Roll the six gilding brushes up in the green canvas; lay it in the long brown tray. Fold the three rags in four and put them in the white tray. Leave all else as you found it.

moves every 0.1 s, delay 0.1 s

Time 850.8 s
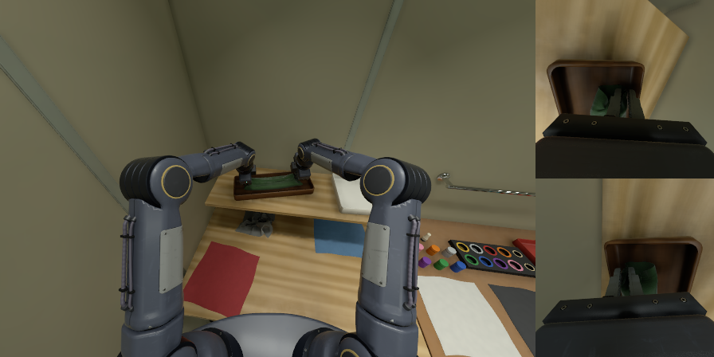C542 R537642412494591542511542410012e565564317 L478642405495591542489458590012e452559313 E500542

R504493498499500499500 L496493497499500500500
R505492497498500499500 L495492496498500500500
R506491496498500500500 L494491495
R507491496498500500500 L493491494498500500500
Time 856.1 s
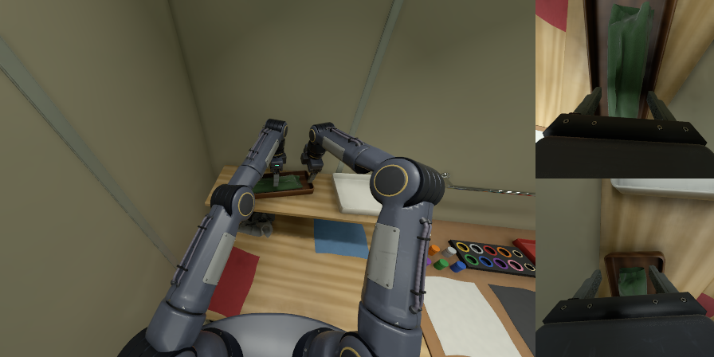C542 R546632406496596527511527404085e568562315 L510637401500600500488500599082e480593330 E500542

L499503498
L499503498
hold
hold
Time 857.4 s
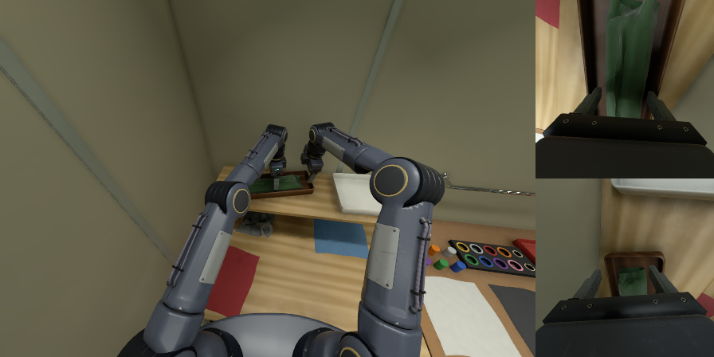C542 R546632406496596527511527404085e568562315 L510642401500600500488500599082e477589329 E500542

L499505497
L499504497
L499504498
L499504498
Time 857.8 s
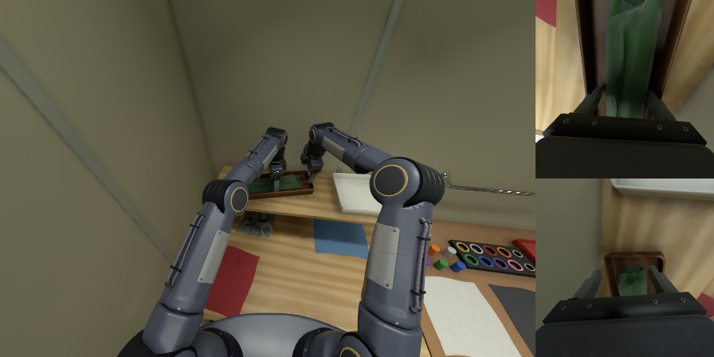C542 R546632406496596527511527404085e568562315 L510644400500600500488500599082e476588329 E500542

L499504498
L499503498
L499502498
L499501498
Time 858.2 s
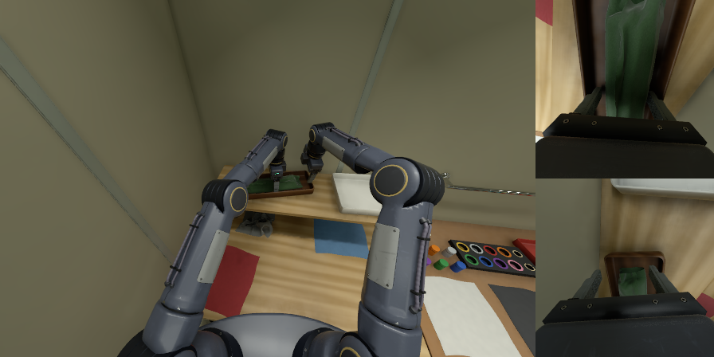C542 R546632406496596527511527404085e568562315 L510646400500600500488500599082e476588329 E500542

hold
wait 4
L498499498
hold
hold
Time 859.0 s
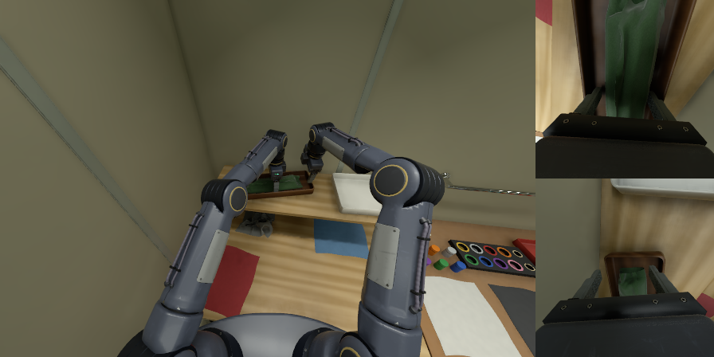C542 R546632406496596527511527404085e568562315 L510646400500600500488500599082e475587329 E500542

hold
L499500498500500500497
L499500497
hold
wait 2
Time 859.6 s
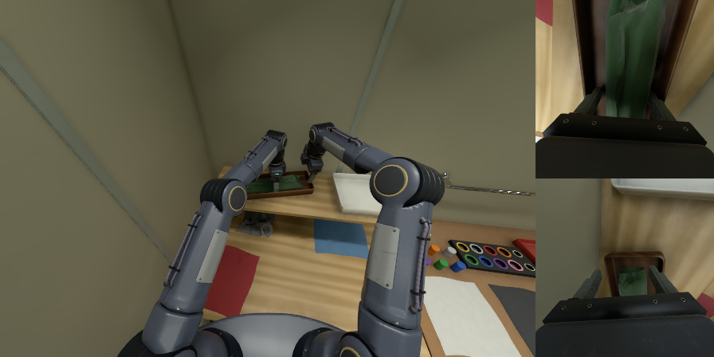C542 R546632406496596527511527404085e568562315 L510646400500600500488500599082e475587329 E500542

L499499498500500500497
hold
L499499499500500500497
hold
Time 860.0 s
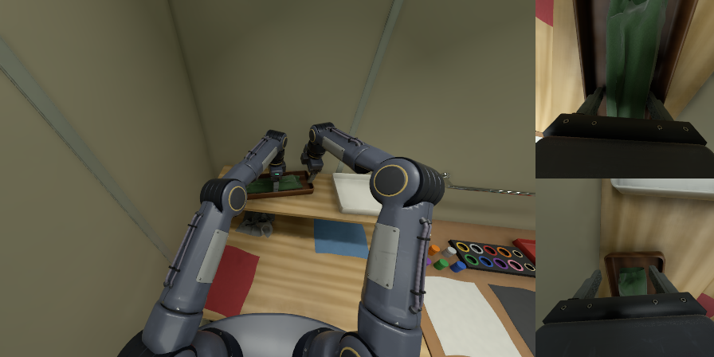C542 R546632406496596527511527404085e568562315 L510646400500600500488500599073e475587329 E500542

L499499498500500500497
hold
L499499498500500500497
hold
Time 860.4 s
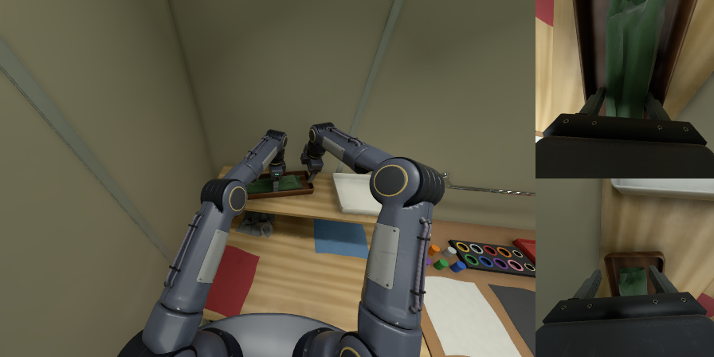C542 R546632406496596527511527404085e568562315 L510646400500600500488500599067e475587329 E500542

L499500498500500500497
hold
L499499498501500500497
hold
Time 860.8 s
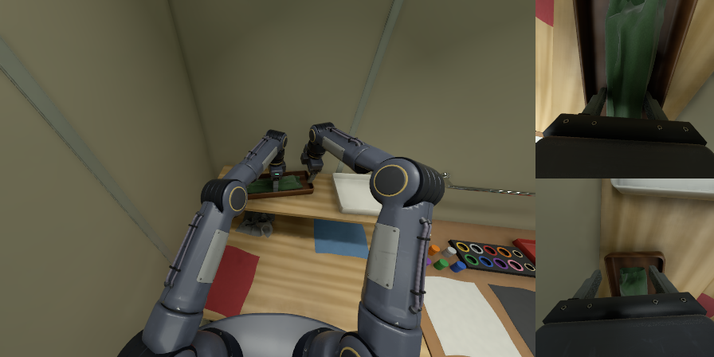C542 R546632406496596527511527404085e568562315 L510646400500600500488500599061e475587329 E500542

L499499498500500500497
hold
hold
hold
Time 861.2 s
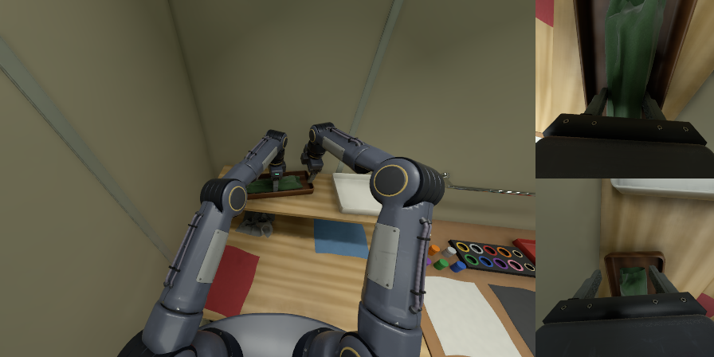C542 R546632406496596527511527404085e568562315 L510646400500600500488500599060e475587329 E500542

L500499497
hold
L500499496
L499499496
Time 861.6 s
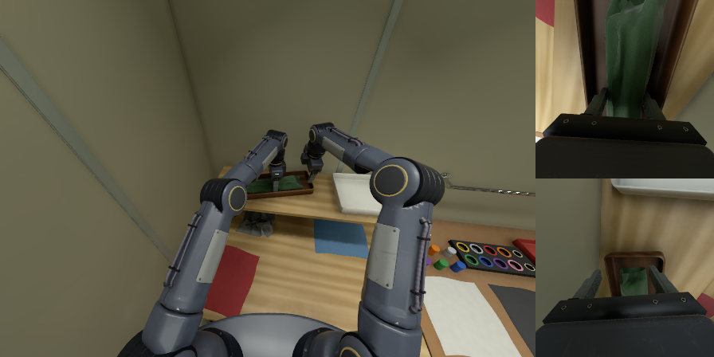C542 R546632406496596527511527404085e568562315 L510646400500600500488500599060e475586329 E500542

L499499496
L499500497500500499497
L500500497500500499508
hold
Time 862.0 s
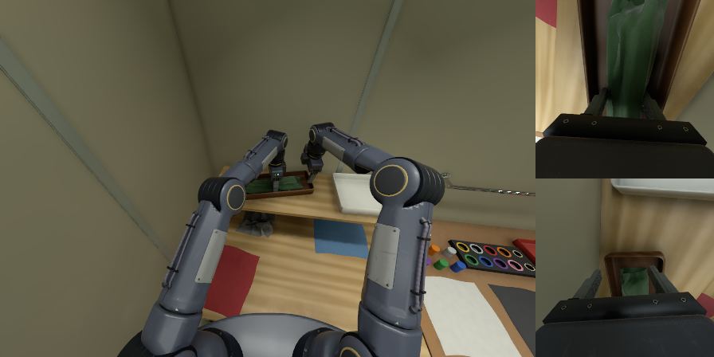C542 R546632406496596527511527404085e568562315 L510646399500600500488500599060e474585328 E500542

L499499497
hold
hold
hold
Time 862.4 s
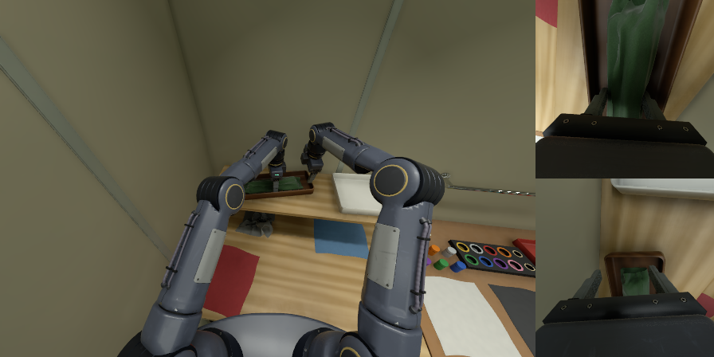C542 R546632406496596527511527404085e568562315 L510646398500600500488500599059e474584328 E500542

hold
hold
L499500498500500500510
L499500498500500500508
hold
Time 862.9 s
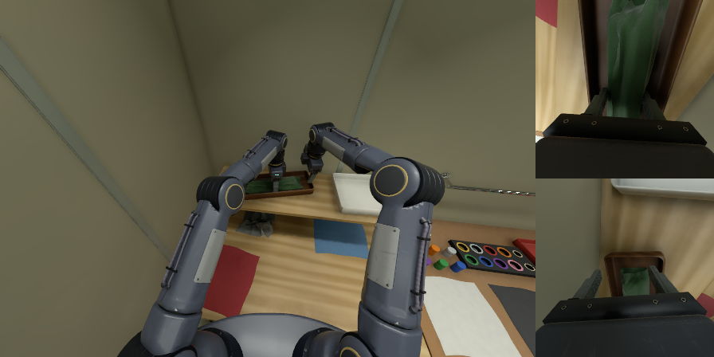C542 R546632406496596527511527404085e568562315 L510646398500600500488500599059e474584328 E500542

hold
hold
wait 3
L499498498
L499496498
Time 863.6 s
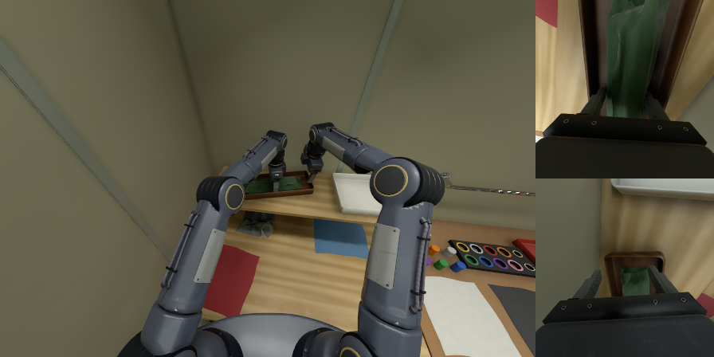C542 R546632406496596527511527404085e568562315 L510646398500600500488500599067e474584328 E500542

L500494499
L500491499
L499490498
L499490498
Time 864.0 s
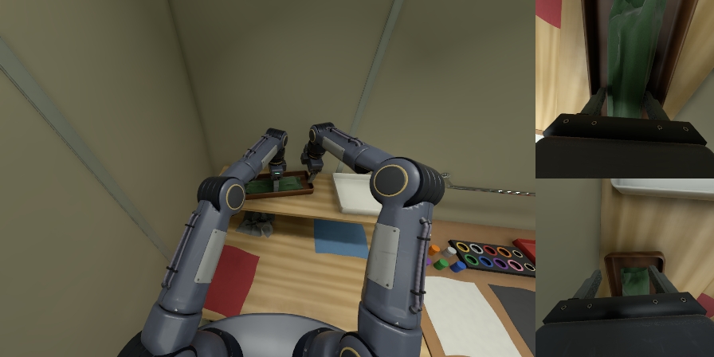C542 R546632406496596527511527404085e568562315 L510643398500600500488500599067e474584328 E500542

L499490498
L499491498
L499492498
L499492499501500500500
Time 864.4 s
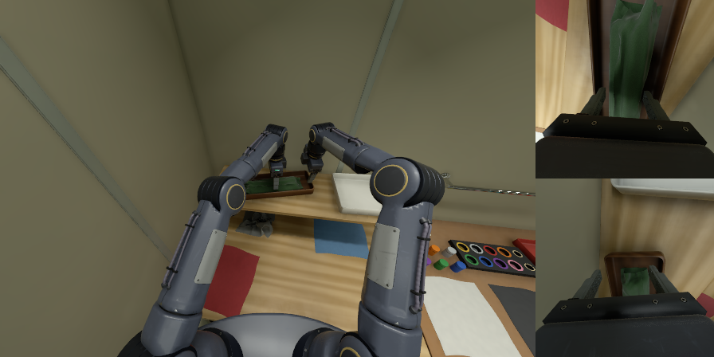C542 R546632406496596527511527404085e568562315 L510639398500600500488500599067e475584328 E500542

L500493498503500501500
L500493496507500501500
L499494495507500501500
R499499498
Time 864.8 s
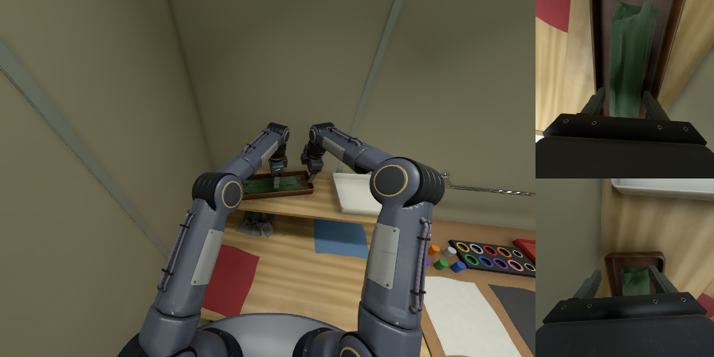C542 R542629402496596527511527404085e564559311 L506633394499600508488492599067e469573320 E500542

L499499499501500500500
hold
hold
L500497496504500500460
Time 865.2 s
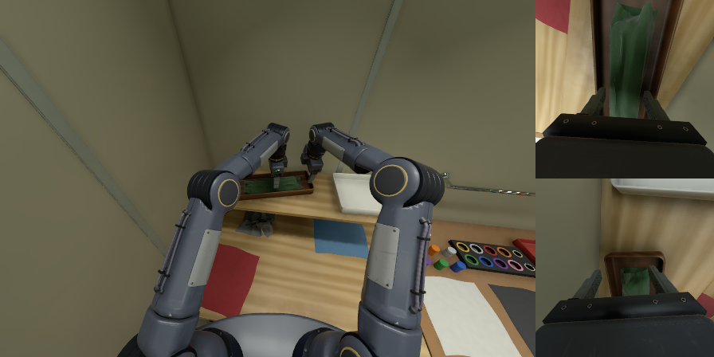C542 R546632406496596527511527404085e568562315 L510636398499600508488492599067e472576324 E500542

L500495493508500501460
L500495492510500501460
L500497492510500501500
L500499494509500501500
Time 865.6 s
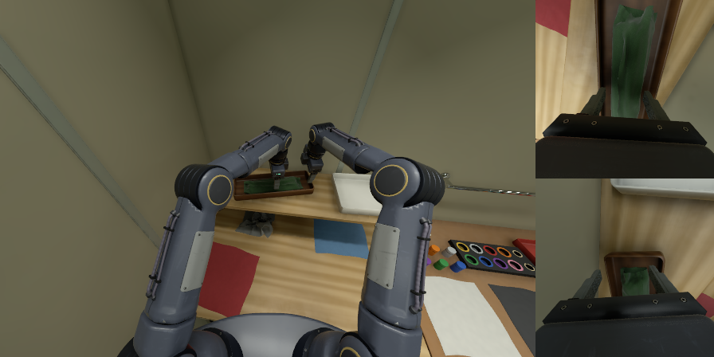C542 R546632406496596527511527404085e568562315 L510635395498598521488479597054e470566317 E500542

L499500495509500501470
L500501494509500501500
L500500494509500501500
L500501495508500501500
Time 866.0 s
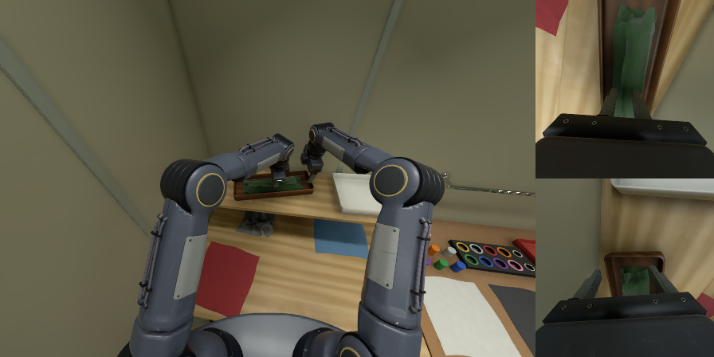C542 R546632406496596527511527404085e568562315 L511635393496594534489466593027e469559311 E500542

L500502496506500501500
L499501497504500500500
L499500497502500500500
L499500498
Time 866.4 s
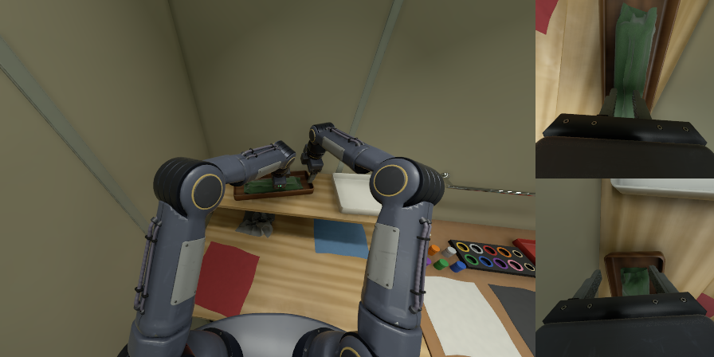C542 R546632406496596527511527404085e568562315 L511636392495592540489460591024e469557309 E500542

hold
hold
L499499499
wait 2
L499500499502500500493
L499501500504500501500
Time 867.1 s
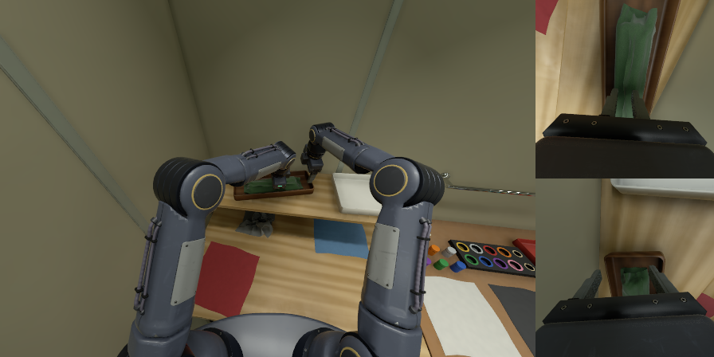C542 R546632406496596527511527404085e568562315 L511636393495591540489460591024e469557308 E500542

L500502500507500501500
L501502500509500501500
L500502499510500501500
L500502499510500501500
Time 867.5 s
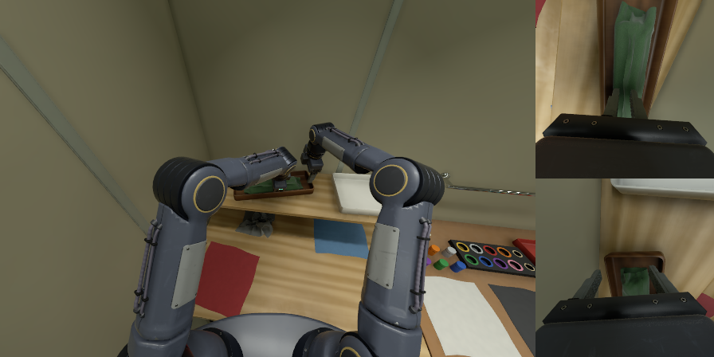C542 R546632406496596527511527404085e568562315 L511638393494587550490450586017e472555305 E500542

L499503500508500500500
L499504500505500500500
L499504500
L499504499
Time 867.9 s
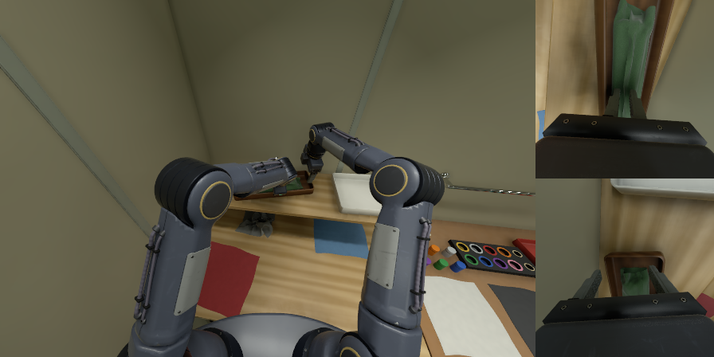C542 R546632406496596527511527404085e568562315 L511639393493581558490442581017e475554303 E500542

L499503499
L499502499
L499501500
hold
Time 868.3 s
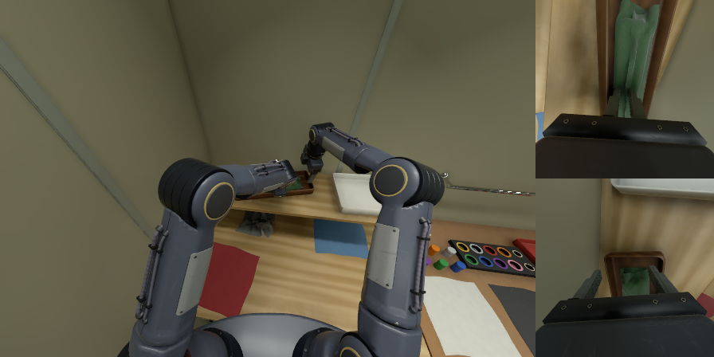C542 R546632406496596527511527404085e568562315 L511641393493581558490442581017e475555303 E500542

L500499500
L500499501
L499499502
L498498502
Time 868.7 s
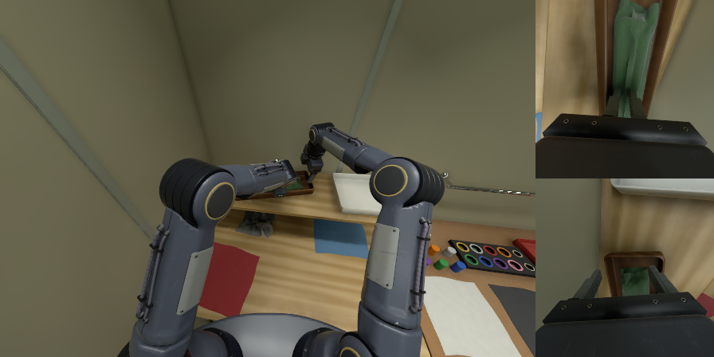C542 R546632406496596527511527404085e568562315 L511641394493581558490442581017e475555304 E500542

L498498502
L499498501
hold
L499498500
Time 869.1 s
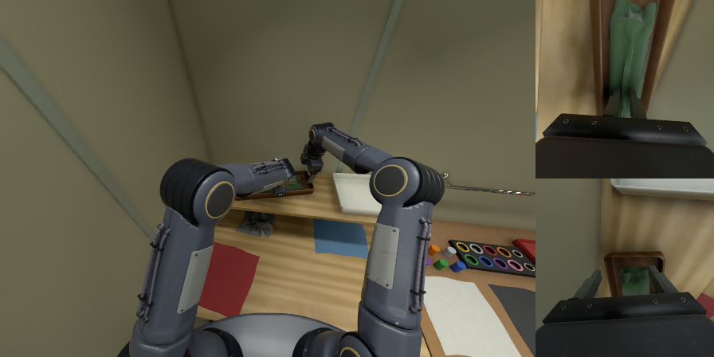C542 R546632406496596527511527404085e568562315 L511640395493581558490442581017e475555304 E500542

hold
hold
hold
L500499499501500500497
hold
